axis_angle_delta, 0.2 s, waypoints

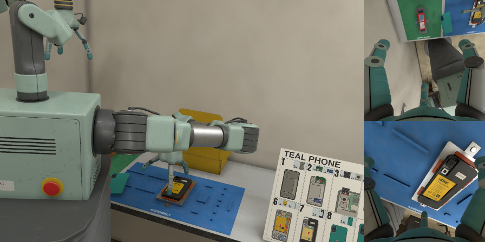R 401 -333 41, 3 10 -99, -42 -90 -10, 142, tips 0 -101 134, 88 51 134, -87 50 134. L 466 46 494, 0 0 -100, 0 -100 0, 142, tips 0 82 147, 71 -41 147, -71 -41 147. Base. Camera -669 -278 666, 94 -9 -33, -7 -100 7

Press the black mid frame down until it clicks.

right position: -0.1 -0.2 -0.1; rotation: -0.99 0.15 0.00 0.7; thumb: 0.0 1.1 0.7; index: -0.8 -0.5 0.7; middle: 0.9 -0.5 0.7
left position: 0.0 0.0 0.0
base: 0.0 0.0 0.0
